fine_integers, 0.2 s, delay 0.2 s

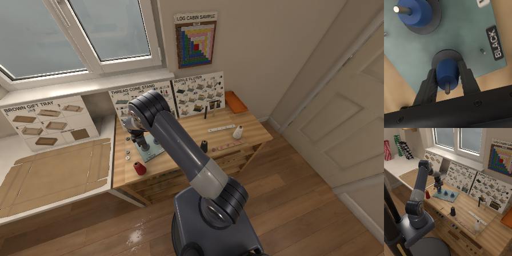R 527 294 808, 1 0 -100, -98 -18 -1, 34. Base. Camera 14 132 1533, 60 -19 -78, -31 -95 0
52742,29405,80790,-24103,20047,-113,3436,0,0,0

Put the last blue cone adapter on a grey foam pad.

52745,29423,79638,-24093,20037,-125,2572,-21,1,0
